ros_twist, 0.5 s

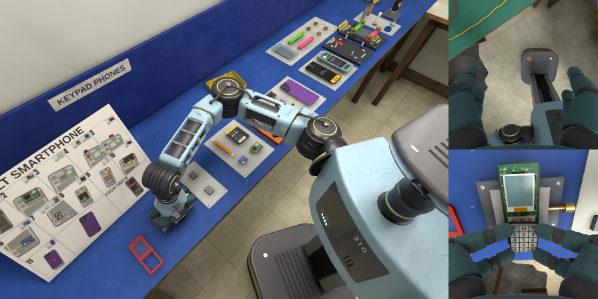R 485 -221 846, -1 0 -100, -89 -46 1, 22, tips 19 -18 109, 19 20 109, -19 20 109, -19 -19 109. L 363 194 1124, 0 0 -100, 0 -100 0, 112, tips 19 66 131, 19 -66 131, -19 -66 131, -19 66 131. Base. Camera 434 82 1600, -17 -53 -83, -96 28 2

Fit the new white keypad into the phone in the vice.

right_twist: {linear: {x: 0.000, y: 0.000, z: -0.003}, angular: {x: 0.00, y: 0.00, z: 0.02}}
right_gripper: {position: 0.007}
right_thumb: {thumb_x: 0.000, thumb_y: 0.000, thumb_z: 0.000}
right_index: {index_x: 0.000, index_y: 0.000, index_z: 0.000}
right_middle: {middle_x: 0.000, middle_y: 0.000, middle_z: 0.000}
right_ring: {ring_x: 0.000, ring_y: 0.000, ring_z: 0.000}
left_twist: {linear: {x: 0.000, y: 0.000, z: 0.000}, angular: {x: 0.00, y: 0.00, z: 0.00}}
left_gripper: {position: 0.112}
left_thumb: {thumb_x: 0.000, thumb_y: 0.000, thumb_z: 0.000}
left_index: {index_x: 0.000, index_y: 0.000, index_z: 0.000}
left_middle: {middle_x: 0.000, middle_y: 0.000, middle_z: 0.000}
left_ring: {ring_x: 0.000, ring_y: 0.000, ring_z: 0.000}
cmd_vel: {linear: {x: 0.000, y: 0.000}, angular: {z: 0.000}}
